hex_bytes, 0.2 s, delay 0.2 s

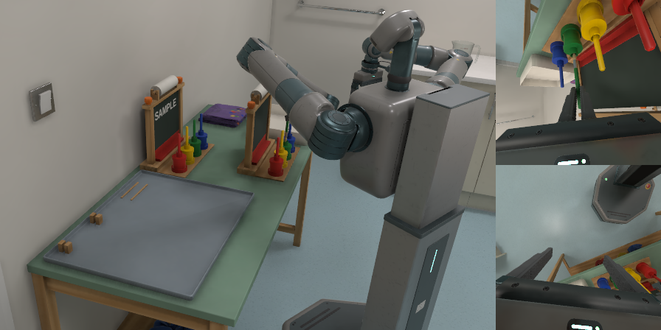R 503 679 1861, 0 100 1, -77 0 -64, 128. L 210 717 1838, -41 49 76, -88 0 -48, 10. Base. Camera 1671, 3 46 89, 100 -6 0

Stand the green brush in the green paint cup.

8008008008008008000009047FF89C800800800F3F800800800
